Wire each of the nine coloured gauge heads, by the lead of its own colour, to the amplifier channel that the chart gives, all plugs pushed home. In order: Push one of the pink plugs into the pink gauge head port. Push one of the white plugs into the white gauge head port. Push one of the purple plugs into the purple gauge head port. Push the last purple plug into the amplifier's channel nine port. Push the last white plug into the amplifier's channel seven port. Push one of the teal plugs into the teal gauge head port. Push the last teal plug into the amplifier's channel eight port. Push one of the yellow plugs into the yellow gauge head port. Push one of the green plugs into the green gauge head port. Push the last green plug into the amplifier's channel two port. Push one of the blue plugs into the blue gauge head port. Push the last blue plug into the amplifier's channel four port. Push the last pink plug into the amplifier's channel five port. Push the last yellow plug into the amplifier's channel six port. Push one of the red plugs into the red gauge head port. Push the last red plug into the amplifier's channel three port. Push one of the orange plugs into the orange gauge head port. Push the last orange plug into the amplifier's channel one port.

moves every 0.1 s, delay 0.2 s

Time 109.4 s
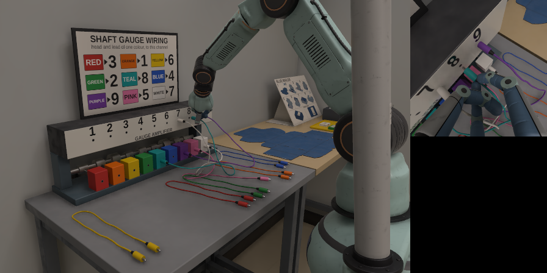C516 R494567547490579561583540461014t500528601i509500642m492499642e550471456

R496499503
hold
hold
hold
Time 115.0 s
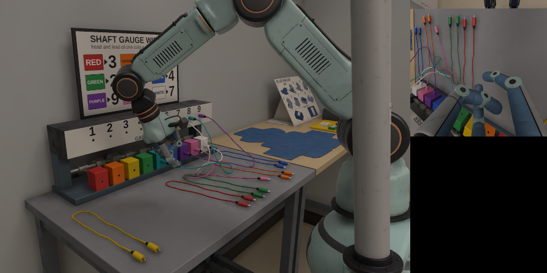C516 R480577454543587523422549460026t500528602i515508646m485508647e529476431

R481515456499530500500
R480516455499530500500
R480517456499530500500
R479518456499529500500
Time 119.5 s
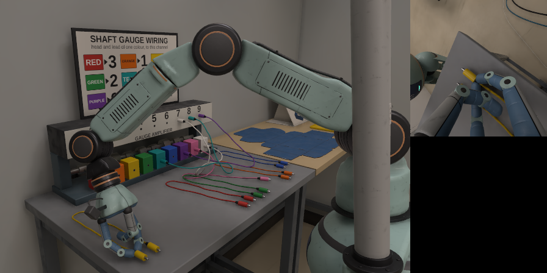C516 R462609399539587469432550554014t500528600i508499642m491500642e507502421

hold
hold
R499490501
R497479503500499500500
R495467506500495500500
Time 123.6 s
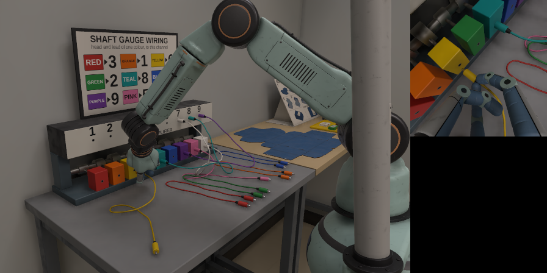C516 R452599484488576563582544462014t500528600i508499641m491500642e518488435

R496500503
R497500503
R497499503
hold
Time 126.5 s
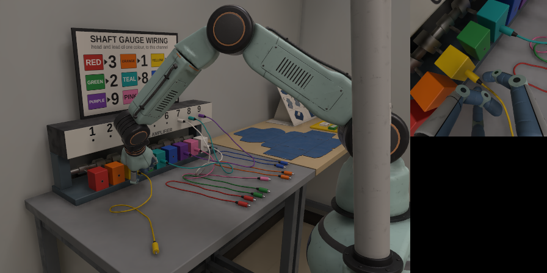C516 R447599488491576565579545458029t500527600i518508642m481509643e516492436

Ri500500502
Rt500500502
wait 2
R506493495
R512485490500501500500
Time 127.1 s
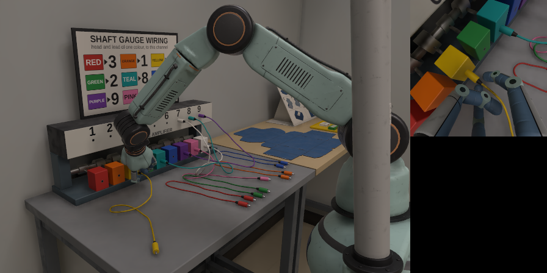C516 R447599488491576565579545458026t500528602i515508646m484509646e516492436

R520477485499504500500
R526474482498509501500
R530473482497520503500
R532476485495529505500
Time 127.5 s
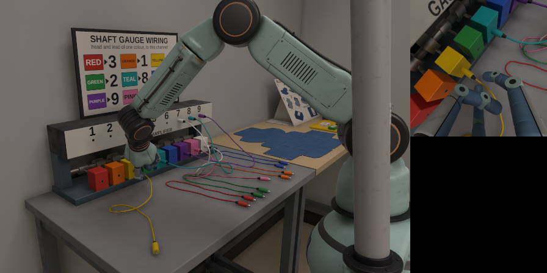C516 R451594485491576565578546457026t500528602i515508646m484509646e520486434

R532481488495534507500
R532485491495535509500
R533488493496535510500
R534490495498535511500
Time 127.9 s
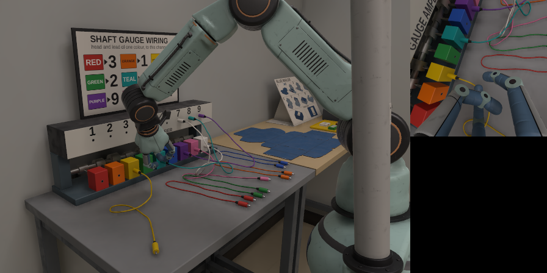C516 R466583477509580560552548429026t500528602i515508646m484509646e527477431

R534493497499535511500
R533496499500536511500
R533498500502536510500
R534500502504536509500
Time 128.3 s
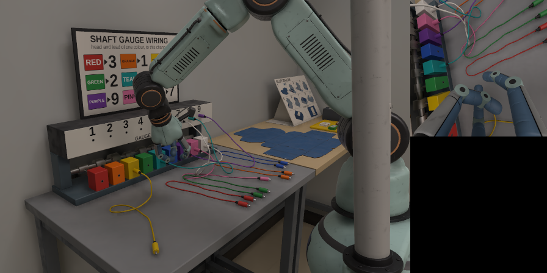C516 R481579475522585548502549413026t500528602i515508646m484509646e534472432

R534502502504536508500
R534503503504535506500
R534505504504535503500
R534507505503536501500
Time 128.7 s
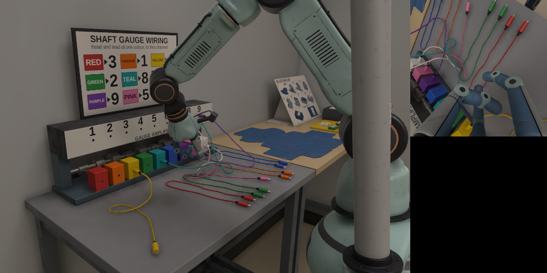C516 R496579475533587537451549428026t500528602i515508646m484509646e540468435

R535509506501536500500
R535511507500536500500
R536513508500535500500
R536515509500535499500
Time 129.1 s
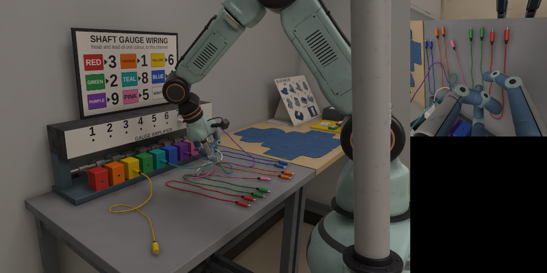C516 R511582477545587520420549466026t500528602i515508646m484509646e542468440

R536518509499534499500
R535521509499533500500
R531523508500530500500
R526523506500525500500
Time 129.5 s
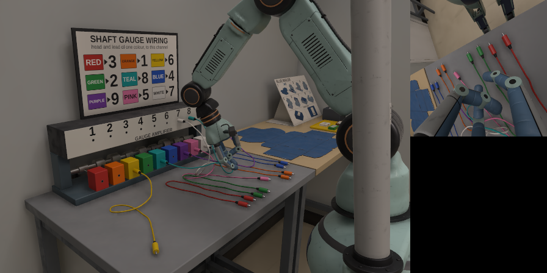C516 R527588480549587494414550511026t500528602i515508646m484509646e545471449

R518522503500516500500
R511519502500507500500
R505511501500502500500
hold
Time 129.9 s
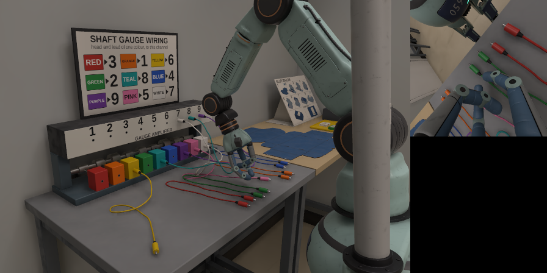C516 R538598482543587476424550541026t500528602i515508646m484509646e547475459

hold
hold
R504504500501501500500
R508508500501502500500
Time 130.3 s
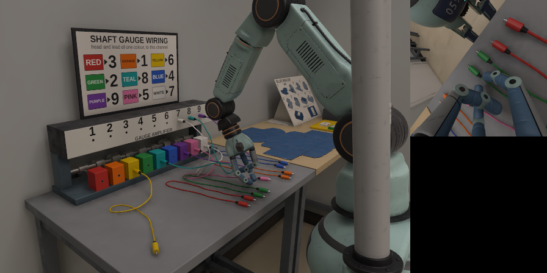C516 R540601482543587475425550543026t500528602i515508646m484509646e546476460

R509509498500502500500
R507509497
R504509498
R502508499
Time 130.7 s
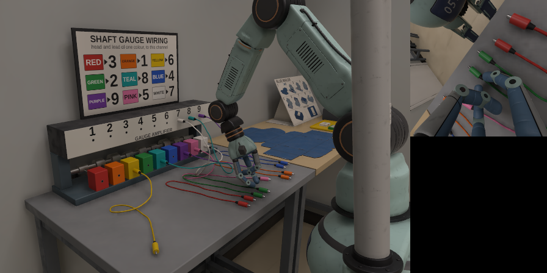C516 R542604482542587474426550545026t500528602i515508646m484509646e547477461

R500508499
R500507500
R500504500
Ri500503502m500502502
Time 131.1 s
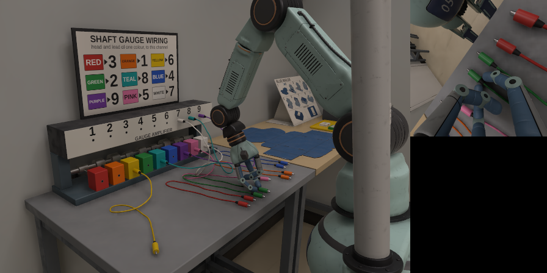C516 R543607481542587474426550545026t500528602i515508646m484509646e545478463

Ri499506503m501504503
Ri499508503m502506503
Ri490501500m509500500
Ri484494491m516494491
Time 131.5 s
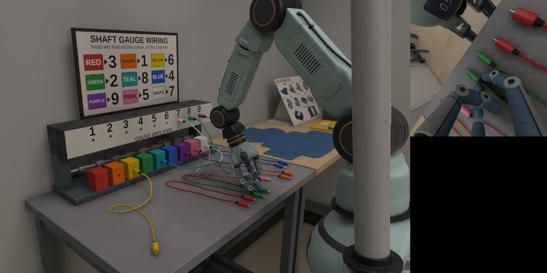C516 R543608481542587474426549545024t500528602i515506646m486506646e545479463

Ri487494492m513494492
Ri491497494m509497494
Ri492501497m508501497
R500500500
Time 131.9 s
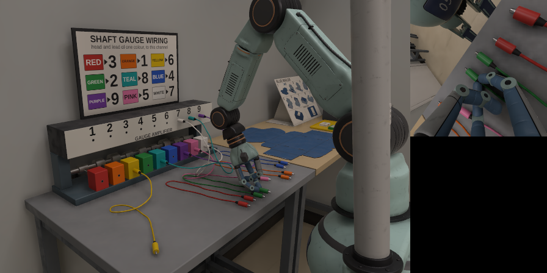C516 R543608481542587474426550545015t500528602i509502644m491502644e545479463

Rt500500498i491500496
hold
hold
hold
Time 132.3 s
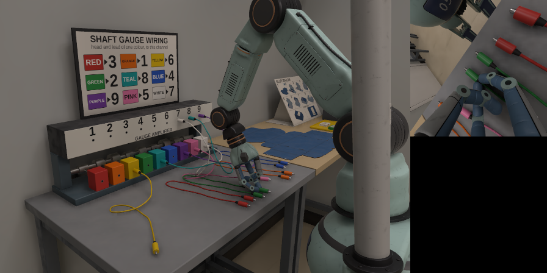C516 R543608481542587474426550545015t500528602i509503644m491503645e545479464

Ri489495494m511496494
Ri485493490m515493490
Rt500500501
Rt500500502i486497492m514497492
Ri487499493m514499493
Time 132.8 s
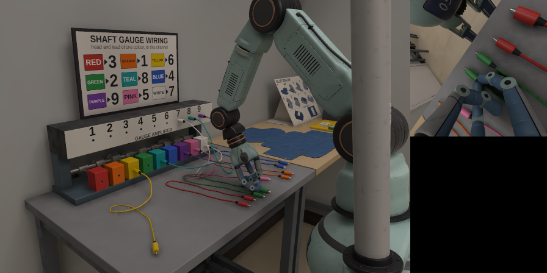C516 R543608481542587474426550545015t500528600i509502644m491502644e545479464

Ri487500493
Rt500500498
hold
hold
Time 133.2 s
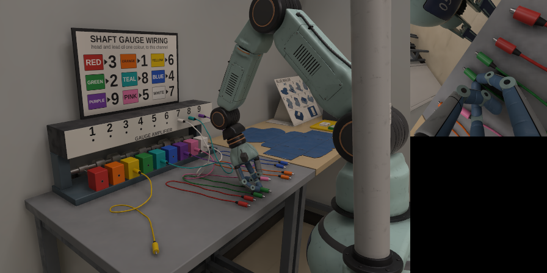C516 R543609481542587474426550545014t500528602i508500643m491499643e545479464

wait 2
R499491501
R497480502500499500500
R493468504500495500500
R490459505500490500500
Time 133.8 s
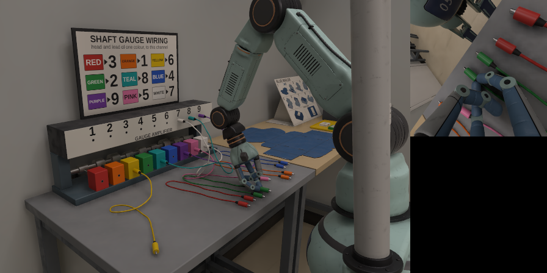C516 R543607481542587474426550545014t500528600i509500643m492500643e546478463

R486452506500483499500
R482449507500477499500
R479450506500473499500
R477452506500470500500
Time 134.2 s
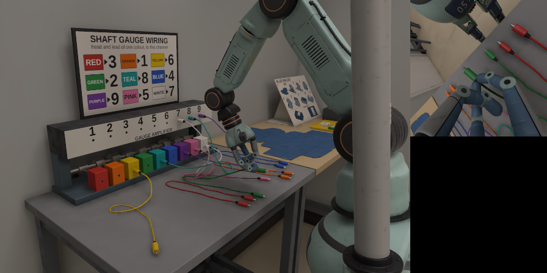C516 R540593483545587479421549536014t500528600i509500643m492500643e550470454

R477457504500470499500
R475460503500469499500
R473464502500467499500
R472468500500466500500
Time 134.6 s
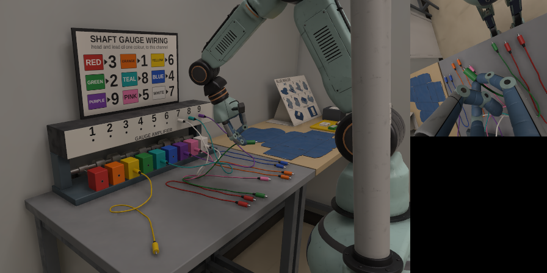C516 R531572486549587499413549502014t500528600i508500643m492500643e554463443

R471475498500467500500
R470481497500467499500
R469488496498466498500
R469495495497466497500
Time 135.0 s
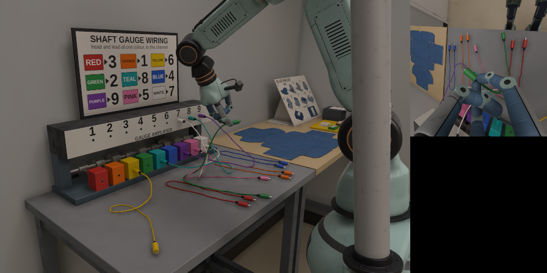C516 R517555487542587526426550455014t500528600i508500643m492500643e558459435

R470503495497467496500
R470509495496466494500
R472516495496467492500
R473521495498467491500
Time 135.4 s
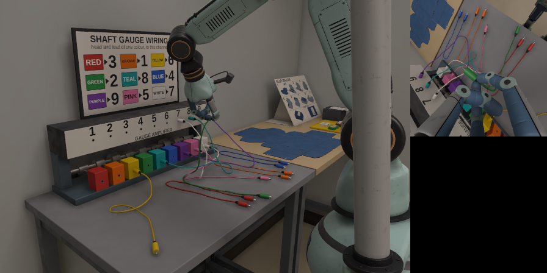C516 R503553486529586541459550424014t500528600i508500643m492500643e557459432

R474526496499467490500
R476528497500469489500
R477532499501469489500
R477535501502469490500
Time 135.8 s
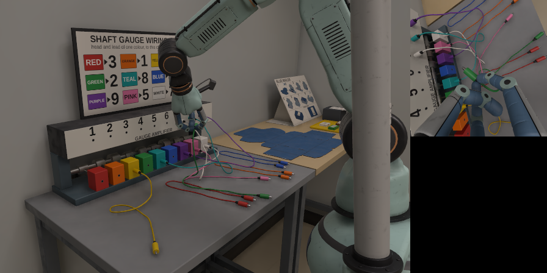C516 R492560484520585549502550413014t500528600i508500643m492500643e550462432

R476537504504469490500
R476539507505469491500
R475541511505470493500
R474541514504473496500
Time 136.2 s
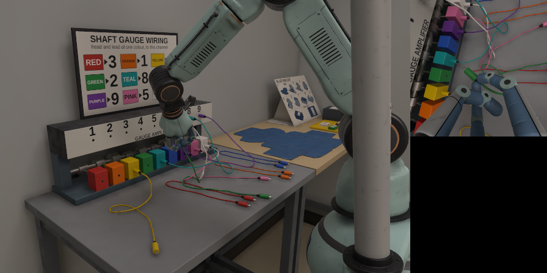C516 R482574484509581558549547426014t500528600i508500643m491500643e539468433

R474536517503481498500
R474529519502489499500
R478520518
R484511516500499501500
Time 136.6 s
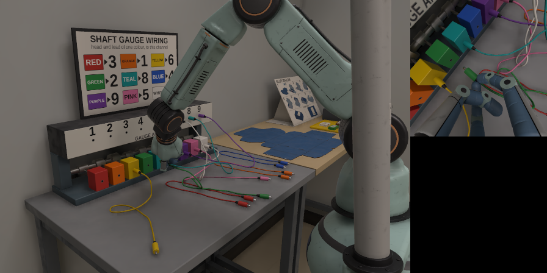C516 R469593490491577563580544459014t500528600i508500643m492500643e529478437

R492504509
R497501503
hold
hold
